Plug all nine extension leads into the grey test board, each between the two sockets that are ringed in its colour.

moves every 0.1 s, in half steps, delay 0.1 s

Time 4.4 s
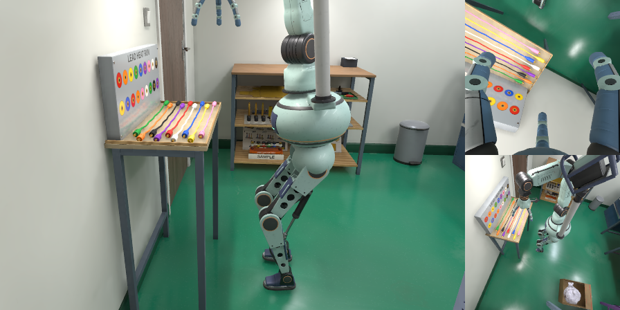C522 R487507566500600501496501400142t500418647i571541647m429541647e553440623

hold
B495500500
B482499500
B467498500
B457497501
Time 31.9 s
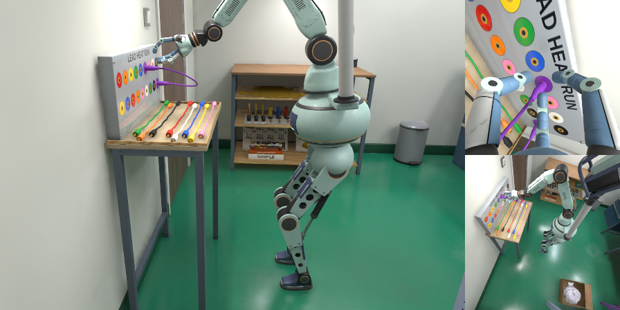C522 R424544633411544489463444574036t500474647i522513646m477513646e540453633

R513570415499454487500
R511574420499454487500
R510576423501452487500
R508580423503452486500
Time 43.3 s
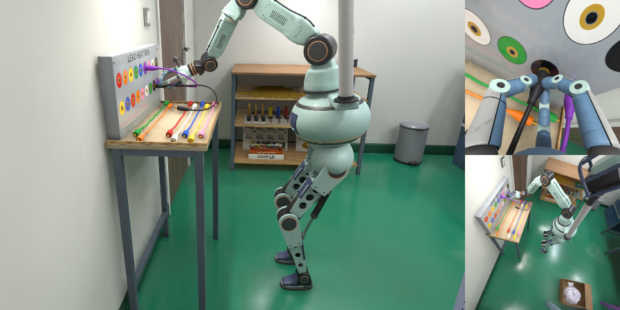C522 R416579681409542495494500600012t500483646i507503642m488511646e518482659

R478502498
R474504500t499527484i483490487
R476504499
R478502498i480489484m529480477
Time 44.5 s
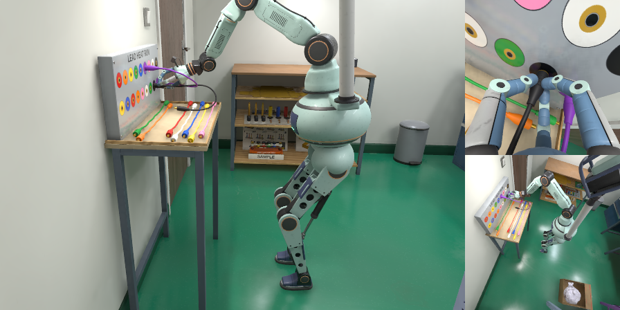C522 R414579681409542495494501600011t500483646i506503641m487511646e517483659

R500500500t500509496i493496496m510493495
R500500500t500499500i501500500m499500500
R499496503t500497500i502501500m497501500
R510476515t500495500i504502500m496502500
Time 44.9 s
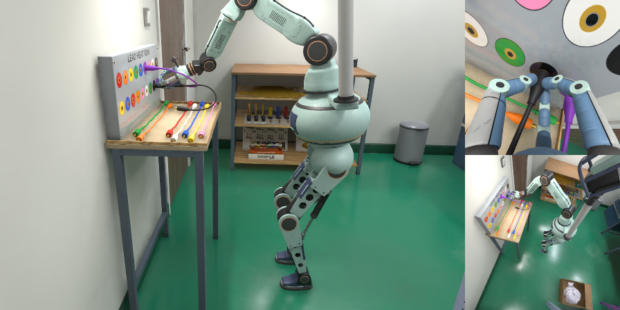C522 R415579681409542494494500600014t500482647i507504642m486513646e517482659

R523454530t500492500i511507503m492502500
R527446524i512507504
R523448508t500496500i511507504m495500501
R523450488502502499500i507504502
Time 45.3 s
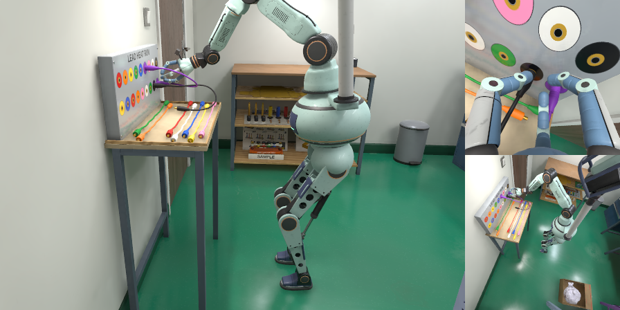C522 R419569685409541495494500600032t500474647i517509645m479514646e522476660

R527448472504504500500i504503501m499499500
R540440449508506503500
R555434432510506503500t500501500m501499500
R560440419513506501500t500507498i492495497m509494497
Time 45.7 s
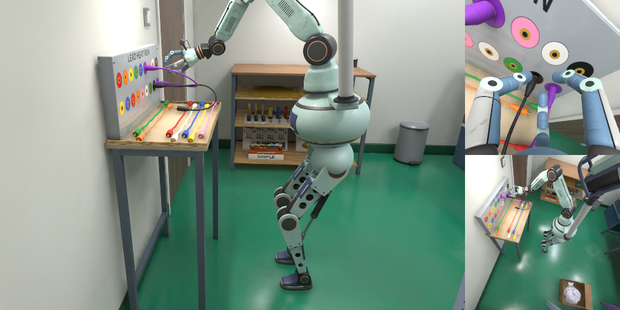C522 R427557677409540500498496600036t500473647i522513646m477513646e530465653

R562452412514506498500t500503500i498499500m502498500
R559466407516504496500t500510497i488493496m511493495
R558478403517502495500t500500501i501500501m500500501
R551496402519500492500t500498501i503502502m497502502
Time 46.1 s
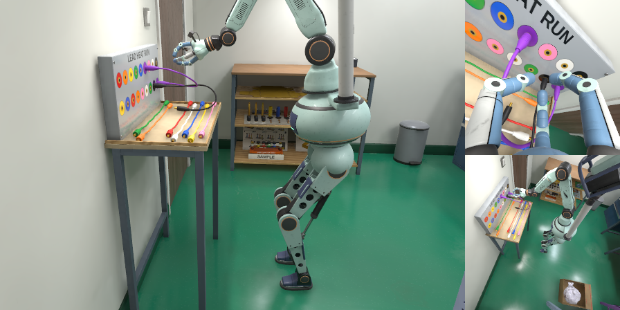C522 R440547658409541508501484599021t500481645i515509644m485509644e544451639

R538516407519500488500m494504503
R520542416518500486500i504502501
R504566429517500484500
R486584454517502482500
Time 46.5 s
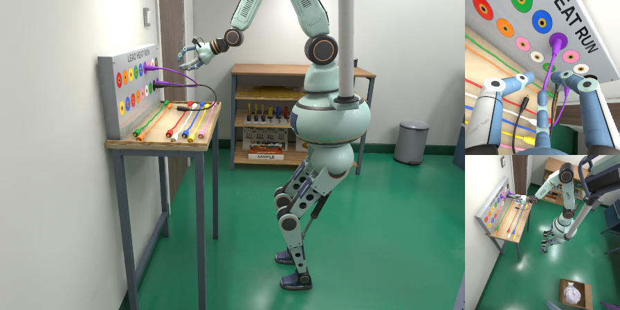C522 R447553638413547514500471596030t500477647i520512647m480512647e548448630

R476598473515504483500
R478598500509504485500
R487594527506502489500
R503582555504502494500
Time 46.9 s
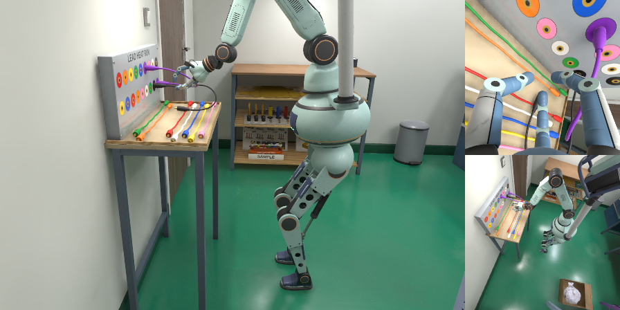C522 R443574635420556521498462592031t500477647i521512646m480512647e532458625

R516576576
R522568582
R524562581
R521550567
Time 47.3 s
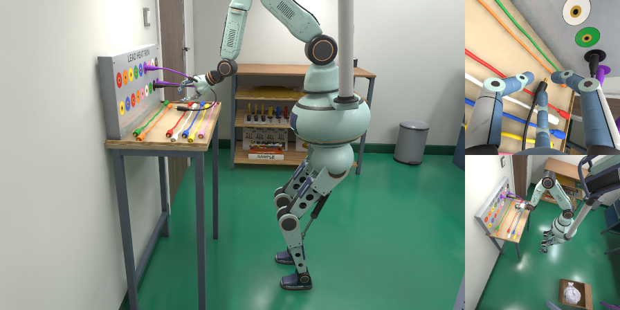C522 R447590651421557522498461592031t500477647i521512646m480512647e521469632

R517540552
R509522529
R502506510
hold
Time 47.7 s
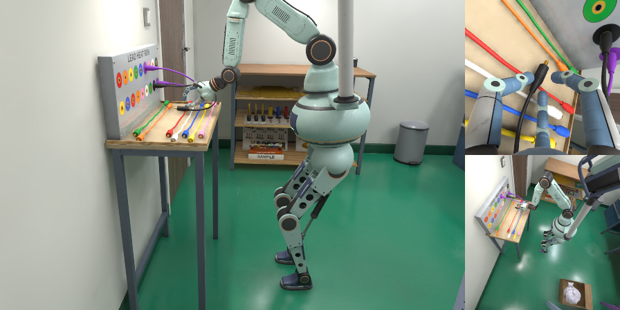C522 R450597660421557522498461592031t500477647i521512646m480512647e516476641

hold
R480506510500504500500t500497500i502502500m497501500
R463514520498510501500
R462520518499510503500m498501500
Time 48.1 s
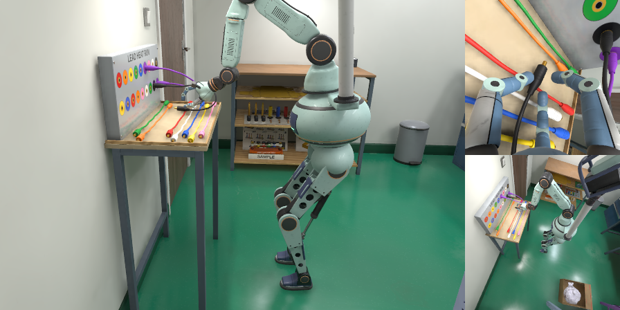C522 R447598662421557524500461592033t500475647i521512646m479512647e516477641

R472520511499506503500
R486520508
R497522503500502500500
R500514500
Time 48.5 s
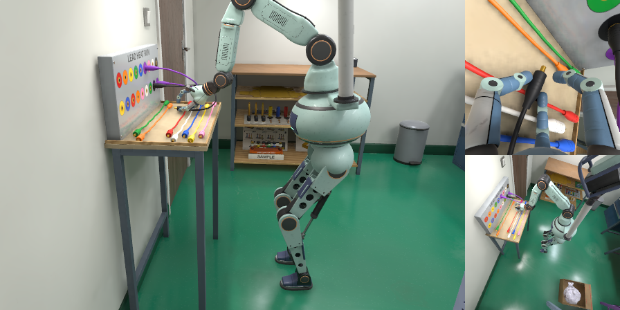C522 R442603665422556527504462592036t500474647i522513646m478513647e512483642

hold
Rm496499501
Rm495499501
Rm494499501
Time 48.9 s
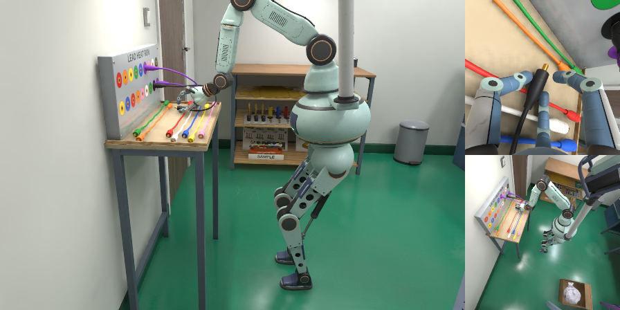C522 R442604665422556528505461592035t500474647i522514646m481514646e511484642

Rt500506500i496497500m501495501
Rt500503499i499499499m499498500
R498506501t500506498i493495497m506494498
R497508499t500505500i496498500m502496500
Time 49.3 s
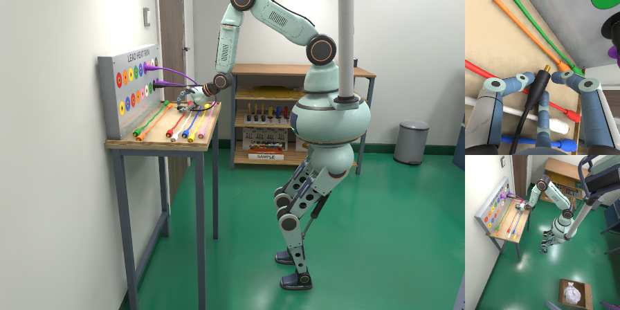C522 R442604665422556528505461592030t500477646i520512646m482513646e511484642

R497508499t500503501i493496501m501496501
Rt500497501i504502502m500496502
R499504498m500495501
Rm501494501
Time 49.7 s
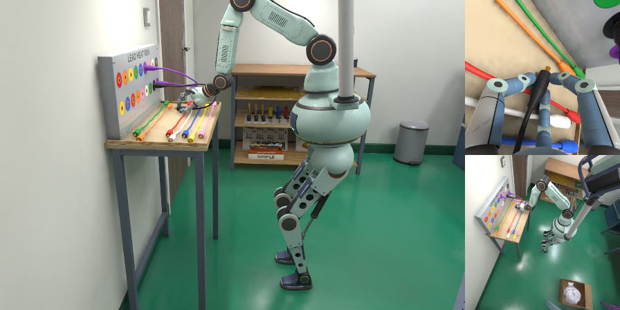C522 R442605665422556527505461592025t500478647i518511647m486513646e511484642

Ri502501500m502494500
Rm502493500
Rm503493500
Rm503493500
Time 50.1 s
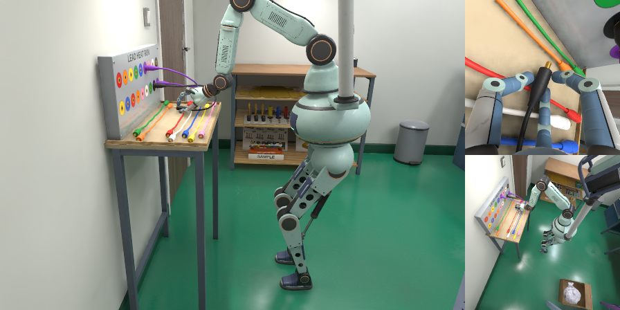C522 R442605665422556527505461592027t500477647i521512647m489511647e511485642

Rm504493499
Rm505493499
Rt500503499i496498498m503494497
Rt500508497i489493495m510491493
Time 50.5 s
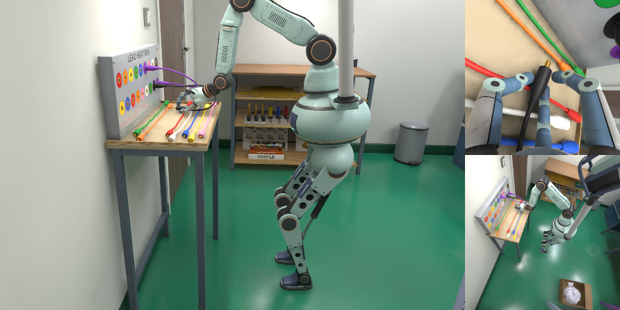C522 R442605665422556527505462592023t500477646i521512647m492508648e511485642

Rt500514494i482490491m516487487
R500498500i485491493m515488489
R499482498t500511496i490494496m510490493
R499464492m507491495
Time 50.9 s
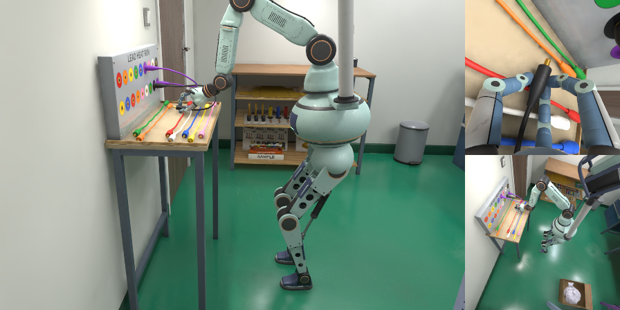C522 R442605665422556527505462592013t500478646i512508643m498506644e511485642

R496460480
R492468475t500512495i493495496m508491493
R493482483t500514494i492494495m509490492
R498494494t500515494i490493494m511489491
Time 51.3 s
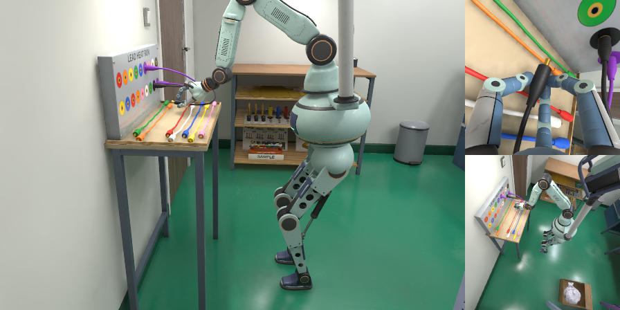C522 R441597661422556527505462592013t500477647i512508644m498506644e514479639

Rt500516493i489493494m511489491
hold
R502496495t500519491i486491491m514487487
R507480474t500526486i479487484m522483479
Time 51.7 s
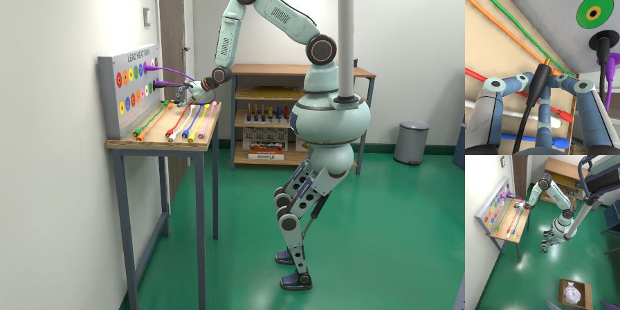C522 R441597660422556527505462592012t500477647i512508643m499505644e515478638

R513460447i478486483m522482478
R519446430t500527485i477486483m523482478
R522440426m522482479
R532432441497498499500
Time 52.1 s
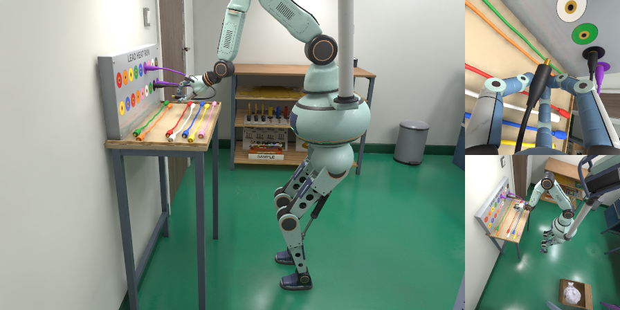C522 R444587648422556527505462592011t500479646i511508643m500505643e519471631

R545424462495496498500
R558416489494494496500
R565414510494492496500
R558420537492494497500
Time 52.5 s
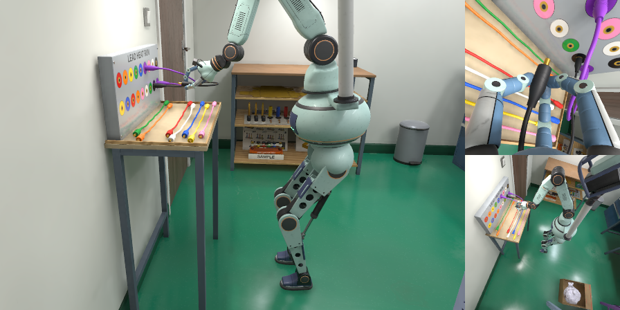C522 R454570642422558522501465594011t500479646i511508643m500505643e536456628

R546432561490498497500
R529450587490500497500
R513462607491502499500
R497474616492504501500
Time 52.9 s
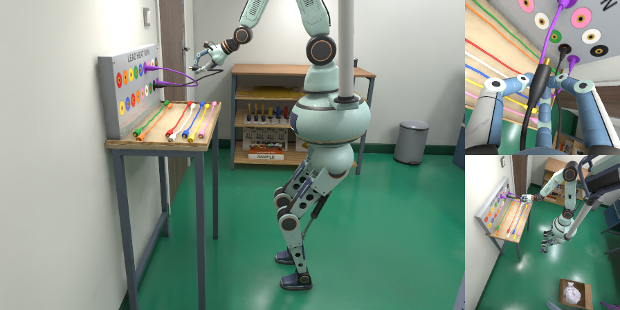C522 R463557656422560517498472596011t500479646i511508643m500505643e555445633

R484480614492504501500
R470490612494502500500
R458498610494502500500
R444502607492502501500
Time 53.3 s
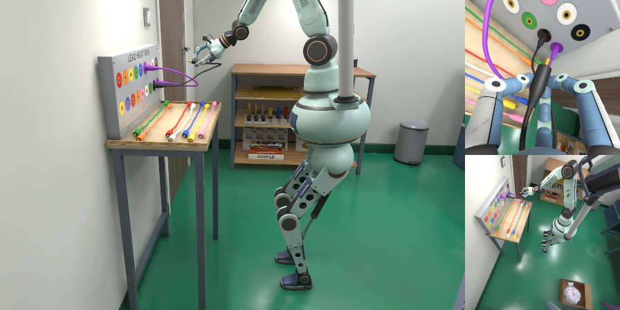C522 R460553678422561515500477597011t500479646i511508643m500505643e555446641

R435506595493504503500
R428510572493504503500
R424510546492502501500
R417510514491500499500
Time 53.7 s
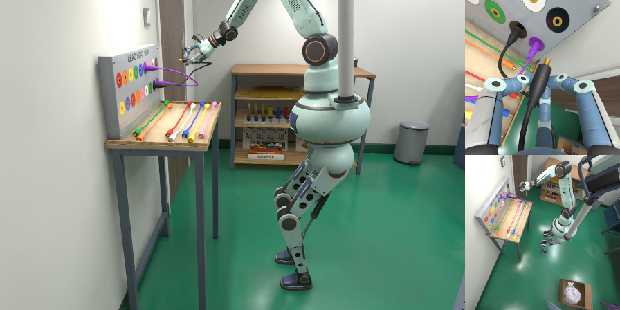C522 R444555700421561512503484599011t500479646i511508643m500505643e544454653

R415510487491500499500
R417506477494502500500
R430504483
R458502491
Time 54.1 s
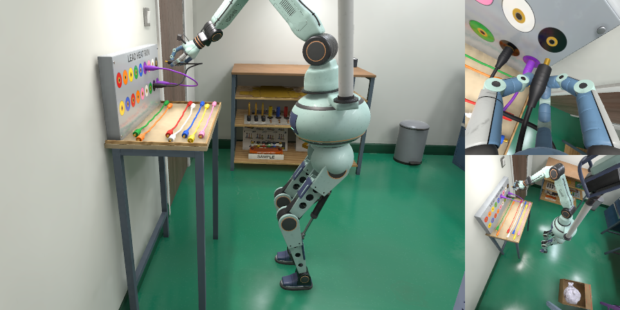C522 R427557699422562509504489599011t500479646i511508643m500505643e534462656

Rt500524488i480487486m519483482
Rt500519491i486491491m514486488
hold
hold
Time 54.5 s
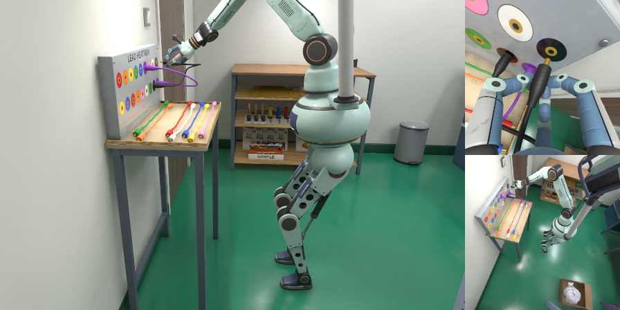C522 R423557698422561510504489599011t500478646i511508643m500505643e531465656

hold
R498502501497502488500
R496504502499506481500
R497502503501504487500t500521490i484489490m516485486
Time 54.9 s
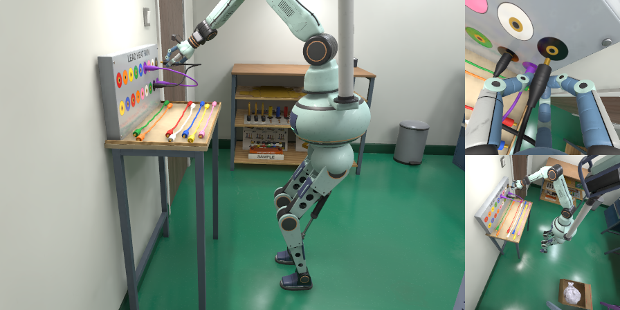C522 R423558698425566510504490599011t500478646i511508643m500505644e531465656

Rt500519491i485490491m514486487
hold
hold
R488498498501500502500
